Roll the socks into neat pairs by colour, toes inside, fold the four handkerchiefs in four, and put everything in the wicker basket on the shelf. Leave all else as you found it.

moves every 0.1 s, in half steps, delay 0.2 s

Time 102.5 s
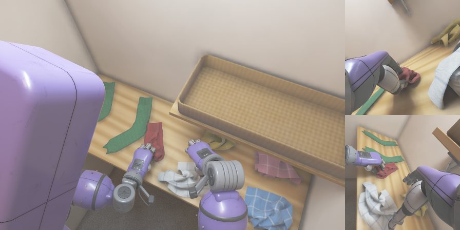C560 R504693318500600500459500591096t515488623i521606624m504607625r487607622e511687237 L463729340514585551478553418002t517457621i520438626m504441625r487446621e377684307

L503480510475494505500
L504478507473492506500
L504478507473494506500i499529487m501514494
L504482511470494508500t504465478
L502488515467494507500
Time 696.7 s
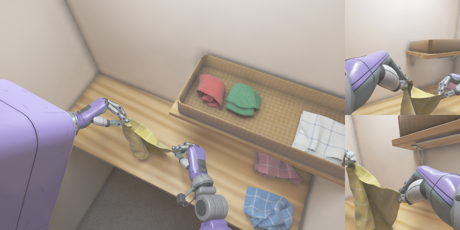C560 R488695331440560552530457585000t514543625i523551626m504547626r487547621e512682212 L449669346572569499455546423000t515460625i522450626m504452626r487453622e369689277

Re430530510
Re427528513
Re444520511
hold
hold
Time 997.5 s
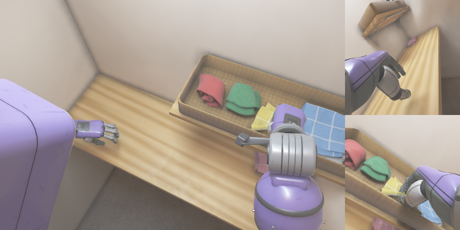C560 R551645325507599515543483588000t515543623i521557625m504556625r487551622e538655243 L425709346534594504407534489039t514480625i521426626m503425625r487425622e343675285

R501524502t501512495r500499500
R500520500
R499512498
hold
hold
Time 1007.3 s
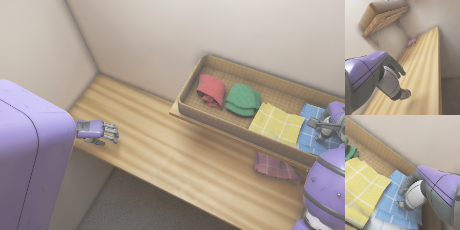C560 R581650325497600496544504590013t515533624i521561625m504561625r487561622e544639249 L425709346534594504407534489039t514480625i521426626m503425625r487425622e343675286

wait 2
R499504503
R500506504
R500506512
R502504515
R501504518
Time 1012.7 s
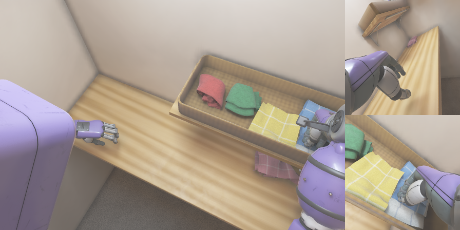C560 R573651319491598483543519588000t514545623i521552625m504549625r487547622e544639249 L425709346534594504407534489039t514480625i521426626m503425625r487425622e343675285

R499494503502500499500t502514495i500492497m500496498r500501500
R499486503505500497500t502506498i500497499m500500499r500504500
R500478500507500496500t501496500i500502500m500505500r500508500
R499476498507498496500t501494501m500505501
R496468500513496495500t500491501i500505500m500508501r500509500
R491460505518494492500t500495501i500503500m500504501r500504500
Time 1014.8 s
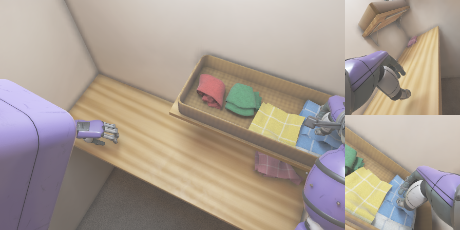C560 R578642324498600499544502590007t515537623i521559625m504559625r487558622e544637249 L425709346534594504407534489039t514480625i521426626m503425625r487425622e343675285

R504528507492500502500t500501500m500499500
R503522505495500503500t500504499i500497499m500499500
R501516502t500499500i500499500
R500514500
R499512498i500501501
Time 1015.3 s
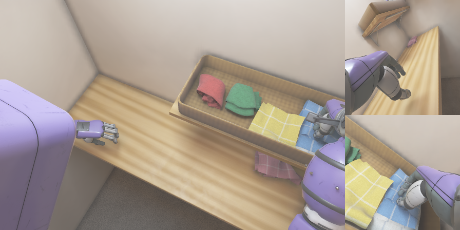C560 R580649325496600492544509590004t515538624i521557625m504557625r487558622e543637251 L425709346534594504407534489039t514480625i521426626m503425625r487425622e343675285

R497508495m500501500
R498504492
R496504489
R496504489
R495504487
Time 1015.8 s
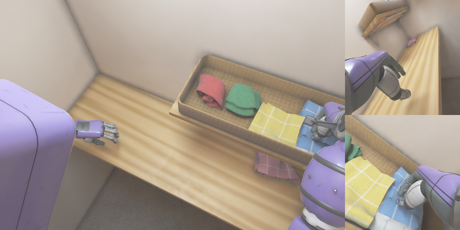C560 R579650325496600493544508590005t515537624i521557626m504557625r487558622e544639250 L425709346534594504407534489039t514480625i521426626m503425625r487425622e343675285

R495504487i500500499
R495504487
R496502489i500501499r500501500
R496494493500500500500i500501500
R498486497502500499500t500498500i500501500m500501500
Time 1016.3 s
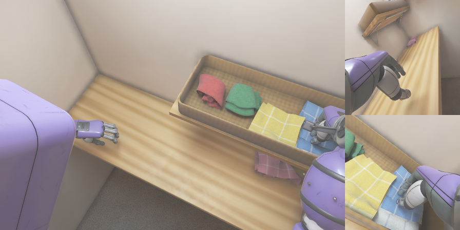C560 R578651322496600493544508590005t515537624i521557625m504557625r487558622e544640247 L425709346534594504407534489039t514480625i521426626m503425625r487425622e343675285

R500478500503500498500r500501500
R498474501505500497500t500497500i500502500m500503500r500502500
R488468502510498497500m500502500
R478460501511494496500t500498500i500503500m500503500r500503500
R473456501513492495500
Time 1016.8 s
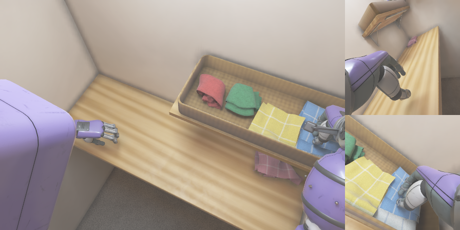C560 R578647321497600495544506590009t515535624i521559625m504559625r487559622e544640247 L425709346534594504407534489039t514480625i521426626m503425625r487425622e343675286

R473454501512492493500t500497500i500502500m500503500r500503500
R475456500513494495500m500502500
R475458500513494495500
R484474500
R494490501503498498500
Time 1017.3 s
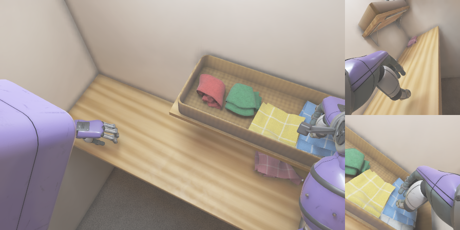C560 R571635322503600507538492592016t515531624i521562625m504563625r487563622e545640245 L425709346534594504407534489039t514480625i521426626m503425625r487425622e343675286

hold
hold
R479492496506490499500t500499500i500502500m500501500r500501500
R458482494512482498500t500497500i500504500m500503500r500503500
R447476491516478496500
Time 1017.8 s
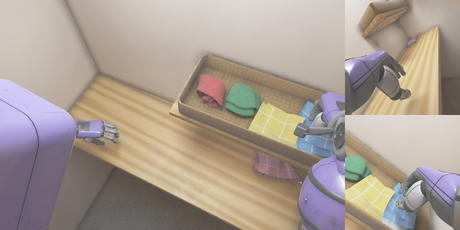C560 R569632322504599510536489593017t515531624i521562625m504563625r487563622e545640245 L425709346534594504407534489039t514480625i521426626m503425625r487425622e343675285

R447476491514476497500t500497500i500503500m500503500r500503500
R447476491514476497500t500498500m500502500r500502500
R447480491515476498500t500497500i500502500m500502500r500502500
R436496481515476498500r500502500
R423512470516474500500i500502500m500502500r500502500
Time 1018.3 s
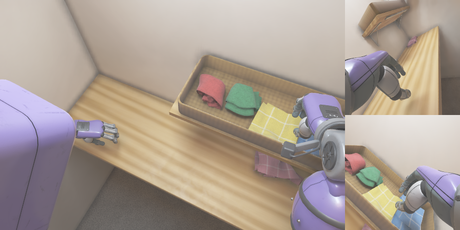C560 R556626321504597524517475595024t515527624i521567625m504567625r487567622e544645241 L425709346534594504407534489039t514480625i521426626m503425625r487425622e343675286

R417524462517474502500
R414526461517474502500t500498500i500502500m500502500r500502500
R417526462516474500500
R419530465514476501500i500502500m500502500r500502500
R440556474510482501500
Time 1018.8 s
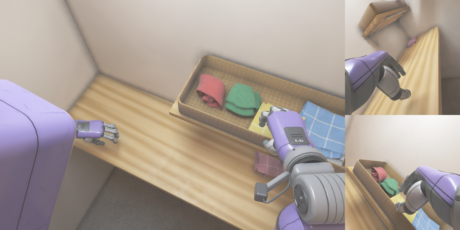C560 R536630313498592539495461592030t515525624i521569625m504569625r487570622e539658232 L425709346534594504407534489039t514480625i521426626m503425625r487425622e343675285

R465584487504490503500t501498500i500502500m500502500
R479600496501496502500r500501500
R482604496500496500500t500498500r500502500e430564450
R481602495500496500500i500501500m500501500e427556452
R483604494t500498500i500501500m500501500e426548450
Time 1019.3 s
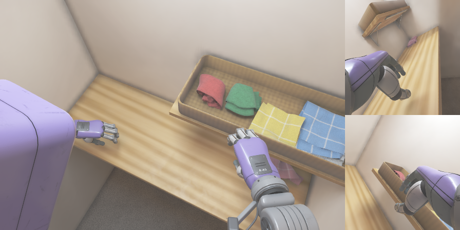C560 R524648309492589544486455588034t515522624i521572625m504572625r487572622e525675220 L425709346534594504407534489039t514480625i521426626m503425625r487425622e343675286

R499594494498508501500m500501500e437536453
R515586494496518500500i500502500m500501500r500501500e443528461
R527578494493524499500m500501500e451522470
R528578493493524499500t500499500m500502500r500502500e449520474
R528578493493524499500r500501500
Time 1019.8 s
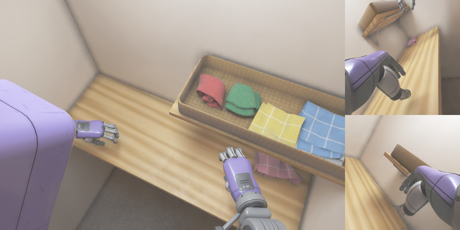C560 R523670307494590544490456589037t515521624i521573625m504573625r487574622e511683211 L425709346534594504407534489039t514480625i521426626m503425625r487425622e343675285

R528578493493524499500t500498500i500501500r500501500
R527580494493526499500
R524574493495524498500
R516548496497516499500
hold
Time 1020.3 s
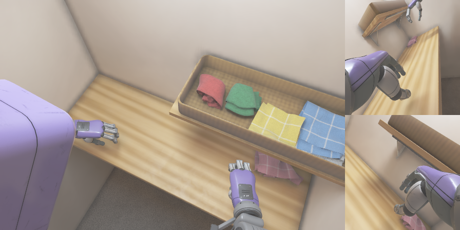C560 R530690305503592539509461592041t515519624i521575625m504575625r487575622e499687206 L425709346534594504407534489039t514480625i521426626m503425625r487425622e343675285

hold
hold
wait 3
R501498502
hold
hold
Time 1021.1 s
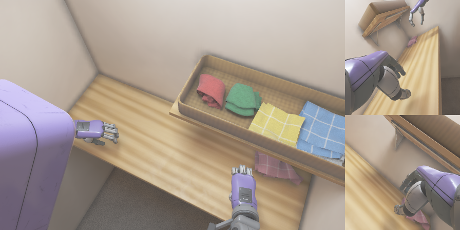C560 R533696305506593537516462591041t515519624i521575625m504575625r487575622e495688205 L425709346534594504407534489039t514480625i521426626m503425625r487425622e343675285

hold
R511518508502514499500
R522536515503528498500m500501500r500501500
R525546520505534497500e444518527
R525546520505536497500e452512525
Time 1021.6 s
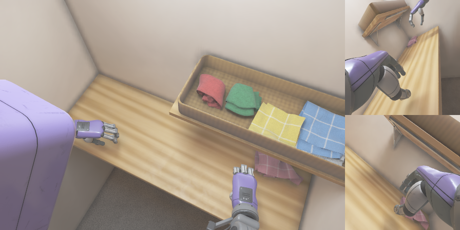C560 R534698306508592537521462590041t515519624i521575625m504575625r487575622e493689206 L425709346534594504407534489039t514480625i521426626m503425625r487425622e343675285

R527546519505536497500e459510525
R526540518504534495500e465506524
R516528512503522496500e502500499
Re542490472
Re568482457
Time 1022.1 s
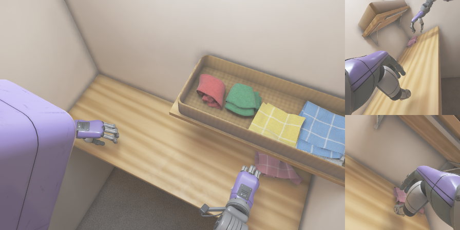C560 R542709311522590537546457578042t515519624i521575625m504576625r487576622e483692212 L425708346534594504407534489039t514480625i521426626m503425625r487425622e343675285

Re573478459
R500500500e575472462
Re576468468
Rt500499501i500501501e573466475
R507514505503510501500e531488498
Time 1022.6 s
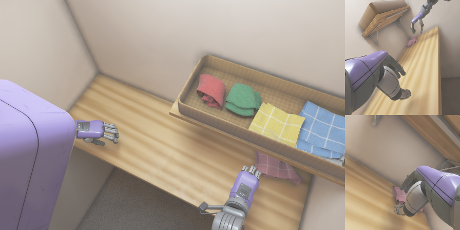C560 R542709311523590537546457577042t515519624i521575625m504576625r487576622e500686203 L425708346534594504407534490039t514480625i521426626m503425625r487425622e343675285

R520530514504524500500i500501500
R525544520506532499500
R526546522505534497500
R518532515503526496500
hold
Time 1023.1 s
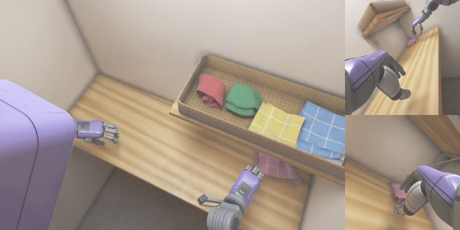C560 R547717314531589535560454565043t515518625i521576625m504576625r487576622e494689210 L425709346534594504407534489039t514480625i521426626m503425625r487425622e343675286

hold
hold
R500502500
hold
R504502503502500499500m500501500r500501500
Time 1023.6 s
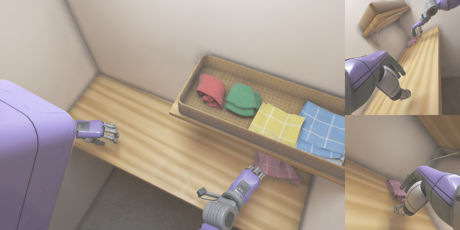C560 R548719315533588533563453562043t515518625i521576625m504576625r487576622e490691213 L425709346534594504407534489039t514480625i521426626m503425625r487425622e343675286

R515508510506504494500
R526514518512506489500t500499500e488504523
R531518522513506486500e491504528
R532516524514506485500i500501500r500501500e491504533
R531518522514508485500e481504540
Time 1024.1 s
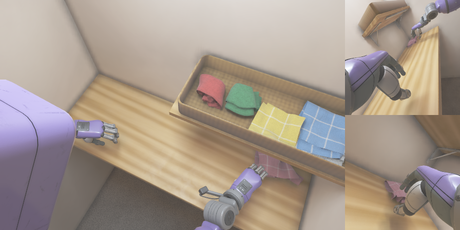C560 R553721318540584537561445557044t515517625i521576625m504577625r487577622e488691217 L425709346534594504407534489039t514480625i521426626m503425625r487425622e343675285

R528516521513506486500e479502544
R521514518508502489500e482500538
R517512514505502493500e490500531
R516510512506502494500e494500526
R514508513504500495500
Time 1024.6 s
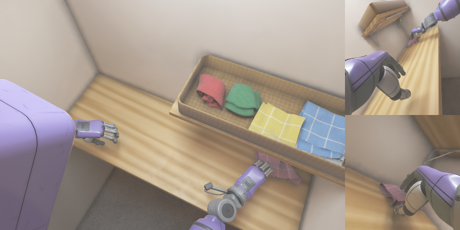C560 R559724323549576543557435549045t515517625i521577625m504577625r487578622e485692225 L425709346534594504407534489039t514480625i521426626m503425625r487425622e343675285

R514504513
R514502513e518496511
R516500512e526496506
R515500510t500498500e524496505
R510500506e514498504
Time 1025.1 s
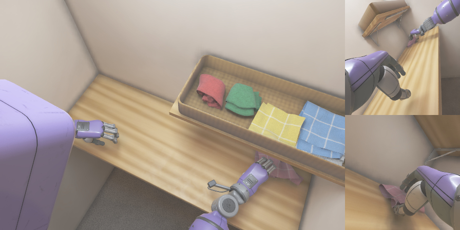C560 R563725327551574544556432548044t515518625i521577625m504577625r487578622e487691231 L425709346534594504407534489039t514480625i521426626m503425625r487425622e343675285

Re505498502
hold
Rt500497499
hold
Rt500497500
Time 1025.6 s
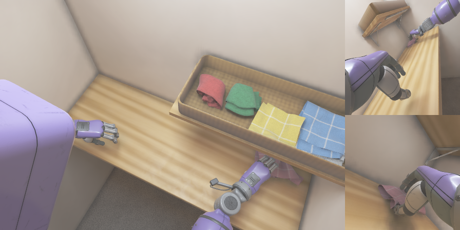C560 R564725327551574544556432548045t515517624i521577625m504577625r487578622e489691231 L425709346534594504407534490039t514480625i521426626m503425625r487425622e343675286

R500502500
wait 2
R504498503
R508494507498500501500t500499500r500498500e520496498
R510488506497500504500i500499500r500499500e528496493
R506486503i499500500r500499500e526496490
R503484501t500505500i500498500m500498500r500495500
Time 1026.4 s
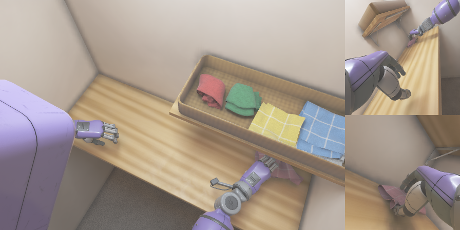C560 R565725328551574544556433548046t515516624i521577625m504577625r487577622e491691231 L425709346534594504407534489039t514480625i521426626m503425625r487425622e343675285

R501484502498500501500t500502500i500498500r500499500
R506486503497500502500t500503500m500499500r500495500
R510492506496500505500t501507499i500495499m500497499r500496500
R516492507t500500501i499500500m500499500r500499500
R513494507497500504500t500505500i500497500m500498500r500497500
